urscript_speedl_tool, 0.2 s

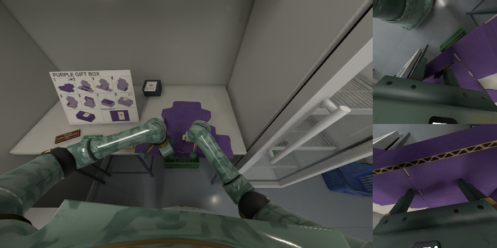R 53 589 353, 1 93 38, -100 0 4, 110. L -83 571 271, 17 98 4, -52 6 86, 39. Base. Head 5 52. Camera 1466, 0 78 62, 100 0 0

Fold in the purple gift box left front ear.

speedl(in_tool([0.000, 0.000, 0.000, 0.00, 0.00, 0.00]), a=5) # right
rq_move(0) # right
speedl(in_tool([-0.004, 0.025, -0.010, -0.02, -0.09, 0.01]), a=5) # left
rq_move(123) # left
set_base([0.001, -0.001, 0.00])
set_head([0.00, 0.00])
